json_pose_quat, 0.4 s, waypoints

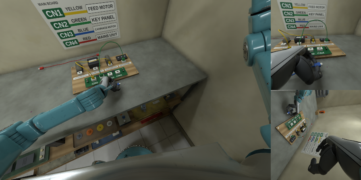R 658 -219 1172, 71 0 -71, 0 100 0, 16, tips 17 25 107, 17 68 108, 7 44 74. L 515 42 825, 28 -59 -75, -90 -43 0, 3, tips 18 -33 107, 18 -57 109, 7 -44 69. Base. Camera 181 -11 1250, 56 -8 -83, -15 -99 0
{"right": {"position": [0.658, -0.219, 1.172], "rotation": [0.382, 0.001, 0.924, 0.000], "gripper": 0.016, "thumb": [0.017, 0.025, 0.107], "index": [0.017, 0.068, 0.108], "middle": [0.007, 0.044, 0.074]}, "left": {"position": [0.515, 0.042, 0.825], "rotation": [0.186, 0.791, -0.501, 0.298], "gripper": 0.003, "thumb": [0.018, -0.033, 0.107], "index": [0.018, -0.057, 0.109], "middle": [0.007, -0.044, 0.069]}, "base": [0.000, 0.000, 0.000]}

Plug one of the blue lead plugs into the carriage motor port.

{"right": {"position": [0.658, -0.218, 1.172], "index": [0.017, 0.069, 0.108], "middle": [0.007, 0.044, 0.073]}, "left": {"position": [0.514, 0.044, 0.831], "rotation": [0.186, 0.791, -0.501, 0.297], "gripper": 0.000, "thumb": [0.018, -0.040, 0.103], "index": [0.020, -0.049, 0.104], "middle": [0.007, -0.044, 0.065]}}
